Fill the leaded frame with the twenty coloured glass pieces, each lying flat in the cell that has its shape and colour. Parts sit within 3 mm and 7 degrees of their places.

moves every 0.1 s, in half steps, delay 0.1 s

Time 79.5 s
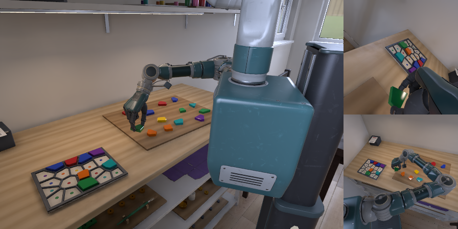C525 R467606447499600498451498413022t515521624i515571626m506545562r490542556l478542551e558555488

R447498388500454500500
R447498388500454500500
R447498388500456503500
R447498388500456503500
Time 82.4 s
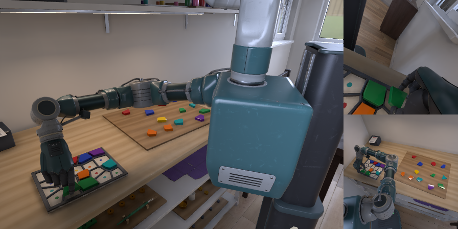C525 R430615372500600500554500416022t515521624i515571626m506545562r490542556l478542551e477569441

R503514497t500503500i500497500r500501500
Rt500499500i500501500r500499500
R501500498t500499500r500499500
Rt500498500i500502500
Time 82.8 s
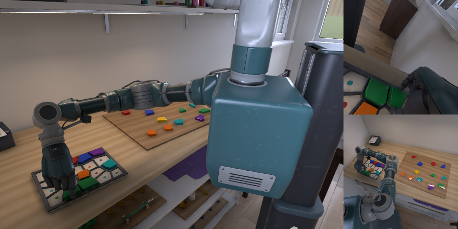C525 R430617372500600500553500415024t515519625i515571626m506545562r490543556l478542551e477571441

Rt500498500i500502500
Rt500496500i500506500m500499502r500500501l500499501
Rt500497500i500506500m500499506r500498503l501498503
Rt500499500m500500507r500499506l501498505
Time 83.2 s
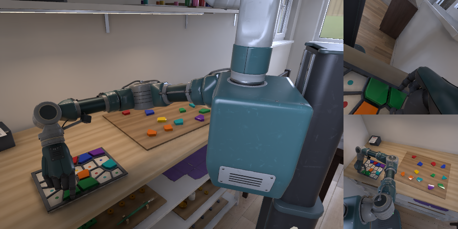C525 R430617372500600500553500415027t515517625i515574626m506545563r490542556l478541551e477571441

R503496497i500501500m500500506r500499504
R503476497i500499500m500500506r500500503
R503456503500504500500t500499500i500501500m500499505r500500502l500500502e498476509
R517450527500514500500r500500502e518474544
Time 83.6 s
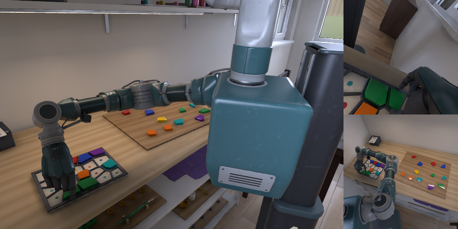C525 R430616372500600500553500415030t515516625i515578626m506544571r490540562l479539556e477570441

R535458555500526500500r500500502l500500502e542484577
R548472579500534500500r500500502e565494596
R553486589500538500500r500500502l500500502e583498600
R557496591500538500500r500500502e592500595
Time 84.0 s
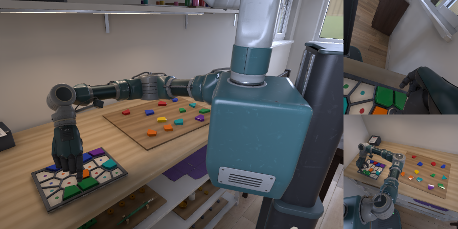C525 R436607383499600500539500408031t515515625i515579626m506543574r490540564l478539558e485566456

R558498590498536499500e602500587
R557498591498536499500e606494578
R557500591500538500500l501500500e610488568
R557500591500538500500
